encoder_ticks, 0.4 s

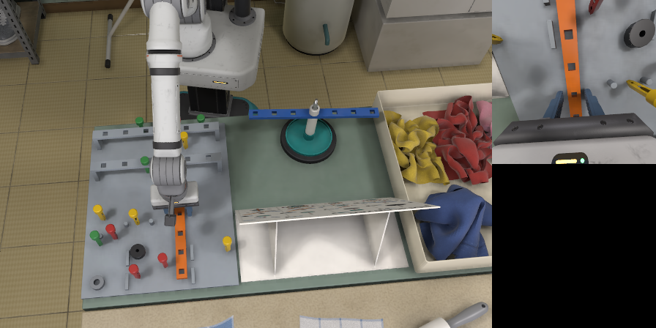R joints -8 40 91 0 48 -5, 644 83 30, 0 0 -100, 23 -97 0, 41. Torso joints 470. Camera 1157 313 1208, -50 -6 -87, -13 99 1
1956,2507,3087,2048,2600,1988,41,470

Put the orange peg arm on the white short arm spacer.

1956,2513,3090,2048,2589,1988,41,470
